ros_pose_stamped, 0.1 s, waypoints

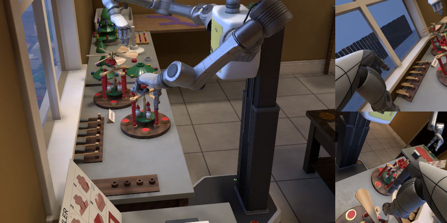R 542 -335 352, 1 -2 -100, -42 91 -2, 14, tips 15 30 135, 16 72 136, 7 47 80, -11 44 71. L 480 369 354, 23 -32 -92, -73 57 -38, 73, tips 9 10 133, 17 -111 135, 7 -47 80, -11 -43 71. Base. Camera 543 1747 1015, -9 -88 -47, -99 12 -2
right_pose: {position: {x: 0.5424, y: -0.3348, z: 0.3522}, orientation: {x: -0.213, y: 0.977, z: -0.009, w: 0.002}}
right_gripper: {position: 0.0136}
right_thumb: {thumb_x: 0.0151, thumb_y: 0.0296, thumb_z: 0.1346}
right_index: {index_x: 0.0164, index_y: 0.0716, index_z: 0.1355}
right_middle: {middle_x: 0.0072, middle_y: 0.0472, middle_z: 0.0795}
right_ring: {ring_x: -0.0106, ring_y: 0.0436, ring_z: 0.0713}
left_pose: {position: {x: 0.4802, y: 0.3692, z: 0.3543}, orientation: {x: -0.419, y: 0.886, z: -0.198, w: 0.037}}
left_gripper: {position: 0.0726}
left_thumb: {thumb_x: 0.0087, thumb_y: 0.0101, thumb_z: 0.1330}
left_index: {index_x: 0.0168, index_y: -0.1107, index_z: 0.1348}
left_middle: {middle_x: 0.0066, middle_y: -0.0466, middle_z: 0.0804}
left_ring: {ring_x: -0.0111, ring_y: -0.0434, ring_z: 0.0713}
base: {forward: 0.0000, left: 0.0000, turn_left: 0.000}

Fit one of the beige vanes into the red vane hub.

right_pose: {position: {x: 0.5425, y: -0.3344, z: 0.3523}, orientation: {x: -0.213, y: 0.977, z: -0.006, w: 0.002}}
right_gripper: {position: 0.0141}
right_thumb: {thumb_x: 0.0147, thumb_y: 0.0297, thumb_z: 0.1346}
right_index: {index_x: 0.0163, index_y: 0.0714, index_z: 0.1355}
right_middle: {middle_x: 0.0071, middle_y: 0.0473, middle_z: 0.0798}
right_ring: {ring_x: -0.0106, ring_y: 0.0437, ring_z: 0.0705}
left_pose: {position: {x: 0.4991, y: 0.3807, z: 0.3121}, orientation: {x: -0.556, y: 0.810, z: -0.182, w: -0.037}}
left_thumb: {thumb_x: 0.0088, thumb_y: 0.0099, thumb_z: 0.1331}
left_index: {index_x: 0.0166, index_y: -0.1125, index_z: 0.1348}
left_middle: {middle_x: 0.0064, middle_y: -0.0464, middle_z: 0.0809}
left_ring: {ring_x: -0.0111, ring_y: -0.0432, ring_z: 0.0715}
base: {forward: 0.0001, left: -0.0008, turn_left: 0.000}
